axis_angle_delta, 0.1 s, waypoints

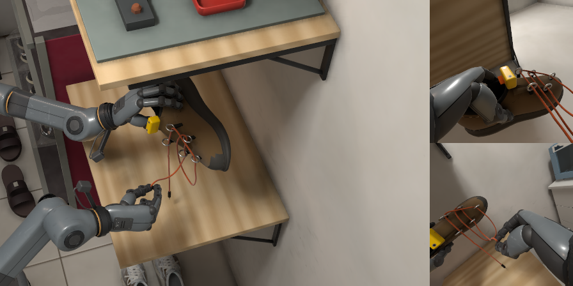R 568 -192 214, 62 70 -35, 73 -68 -5, 0, tips 16 37 123, 24 53 124, 6 45 63, -14 42 57. L 660 -59 296, 93 -33 -18, -18 1 -98, 58, tips 17 -9 124, 27 -81 125, 6 -85 125, -16 -88 121. Camera 324 -1005 1558, 25 53 -81, 93 -36 5

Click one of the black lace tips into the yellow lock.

right position: -1.6 0.6 5.0; rotation: 0.14 -0.98 0.14 16.8; gripper: 0.1; thumb: 0.5 1.4 -0.5; index: -0.1 -1.4 -0.6; middle: 0.0 0.0 0.0; ring: 0.0 -0.1 0.1
left position: -0.5 0.1 0.6; rotation: -0.23 -0.13 0.97 2.0; gripper: 4.4; thumb: 0.6 -5.1 -1.7; index: 0.0 2.8 -0.6; middle: 0.0 1.5 -0.2; ring: -0.6 0.7 0.0
